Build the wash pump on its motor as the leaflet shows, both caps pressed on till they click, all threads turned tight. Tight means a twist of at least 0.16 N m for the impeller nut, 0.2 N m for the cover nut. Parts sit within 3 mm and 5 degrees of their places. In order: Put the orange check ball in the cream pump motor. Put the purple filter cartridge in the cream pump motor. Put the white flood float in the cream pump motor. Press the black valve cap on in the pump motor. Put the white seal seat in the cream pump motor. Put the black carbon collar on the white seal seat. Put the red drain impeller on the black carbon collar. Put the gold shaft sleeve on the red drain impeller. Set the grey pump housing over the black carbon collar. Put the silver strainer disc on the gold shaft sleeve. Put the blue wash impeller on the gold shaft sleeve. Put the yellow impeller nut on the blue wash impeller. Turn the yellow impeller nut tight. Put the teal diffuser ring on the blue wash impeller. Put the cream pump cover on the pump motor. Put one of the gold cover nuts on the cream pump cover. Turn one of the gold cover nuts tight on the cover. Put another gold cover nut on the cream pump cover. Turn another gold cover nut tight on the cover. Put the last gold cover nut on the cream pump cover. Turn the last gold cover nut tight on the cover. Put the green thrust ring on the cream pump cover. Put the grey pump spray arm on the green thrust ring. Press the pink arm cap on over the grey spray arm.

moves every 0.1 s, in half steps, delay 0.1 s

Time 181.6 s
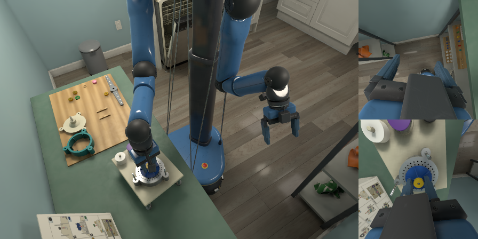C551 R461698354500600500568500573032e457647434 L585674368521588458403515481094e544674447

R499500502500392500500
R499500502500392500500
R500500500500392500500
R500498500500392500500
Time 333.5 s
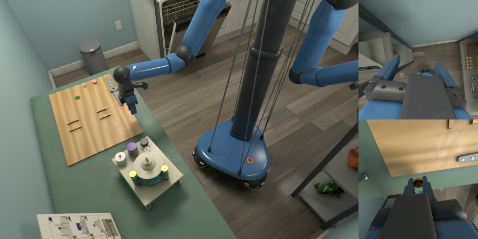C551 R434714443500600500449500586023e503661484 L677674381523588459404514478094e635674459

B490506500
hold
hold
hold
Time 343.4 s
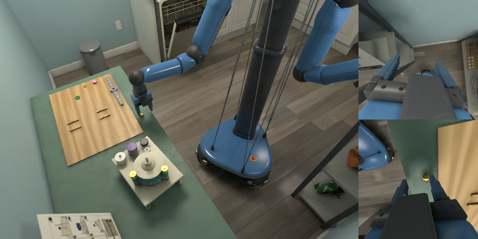C551 R444726449500600500413500450058e513666490 L680674383523588459404515478094e637674461

R507500503
R508500506500500500497
R508500506
R506500505500500500496
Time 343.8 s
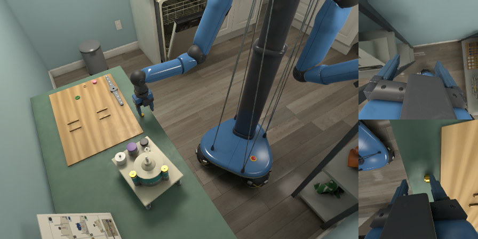C551 R446726450500600500413500450058e515667491 L680674383523588459404515478094e637674461

R507498503
R509500504
R509500504
R506500505500500500496
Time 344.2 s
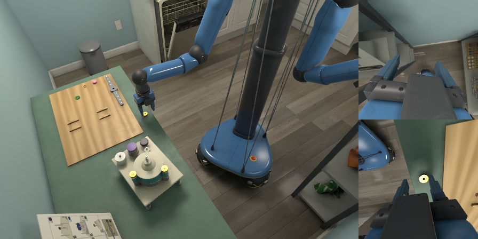C551 R448726451500600500413500450054e516668492 L680674383523588459404515478094e637674461

R506498505
R505494503500500500494
R497488496
R486484491500500500496
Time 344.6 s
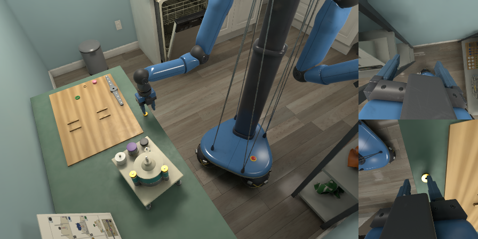C551 R448725452500600500413500450044e517668492 L680674383523588459404515478094e637674461

R479486488
R477492487
R485496493
hold
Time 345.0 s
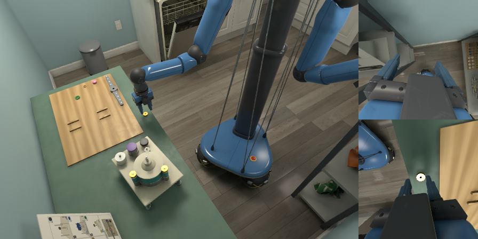C551 R444723449500600500413500450040e513666490 L680674383523588459404515478094e637674461

hold
hold
hold
hold
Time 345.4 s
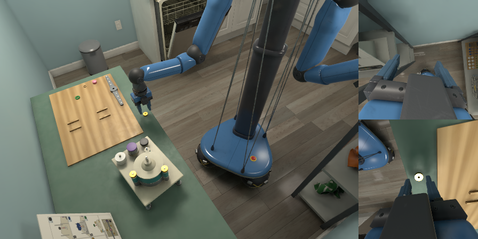C551 R444722449500600500413500450040e513666490 L680674383523588459404515478094e637674461

hold
R499512497500504500495
R499524497500506500500
R498526499500504500500
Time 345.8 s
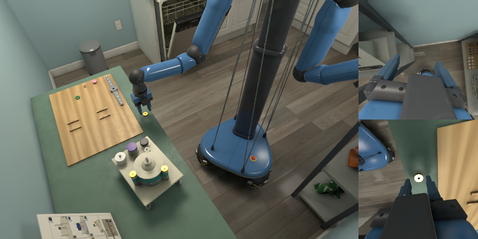C551 R444725449500600500412500452040e513666490 L680674383523588459404515478094e637674461

R500524500500502500500
R500520500
R500516500
R500510500
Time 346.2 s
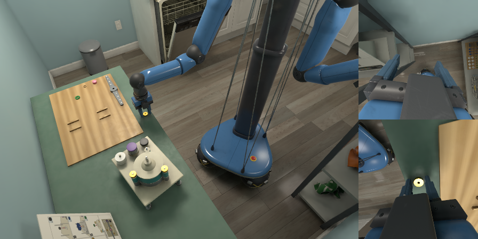C551 R444730449500600500412500453035e512666490 L680674383523588459404515478094e637674461

hold
hold
R500500500500500500478
hold
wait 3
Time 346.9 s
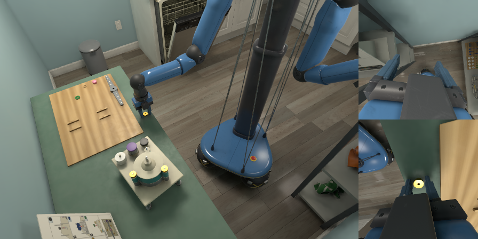C551 R444731449500600500412500453026e512666489 L680674383523588459404515478094e637674461

hold
hold
hold
R503482499
R507468494
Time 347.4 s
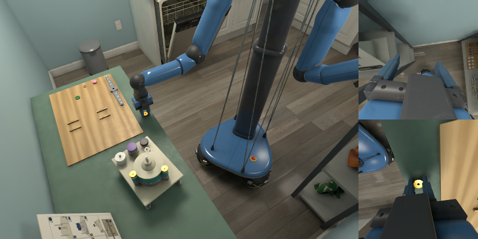C551 R444729449500600500412500453023e513666490 L680674383523588459404515478094e637674461

R521466483500494500500
R537470473500486500500
R556468455500478500500
R572466441500470500500
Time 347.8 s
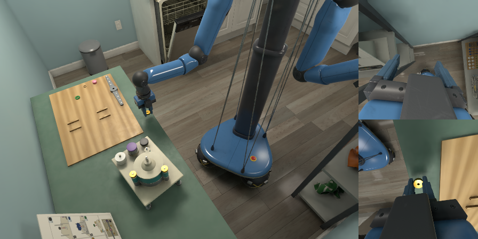C551 R452722443499600500417500444023e517667489 L680674383523588459404515478094e637674461

R580462433500464500500
R583460431499460497500
R586460430499456497500
R586462430500452500500
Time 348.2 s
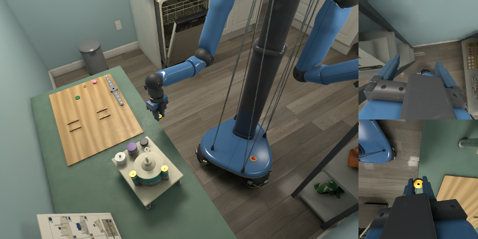C551 R470713427500600500437500422023e523668485 L680674383523588459404515478094e637674461

R586460430500450500500
R586460430501448498500
R586460430501448498500
R586460430498448499500
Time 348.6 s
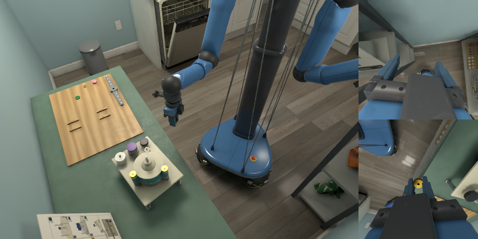C551 R489705412499600500472500404023e528667478 L680674383523588459404515478094e637674461

R587460428495448502500
R585458427492448503500
R584458429492450503500
R585458427492452503500
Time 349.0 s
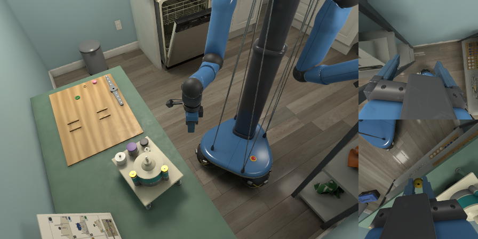C551 R508696396498600495511496401023e532664470 L680674383523588459404515478094e637674461

R585460427493454501500
R584460429495456502500
R582462432497460501500
R577464439499466502500
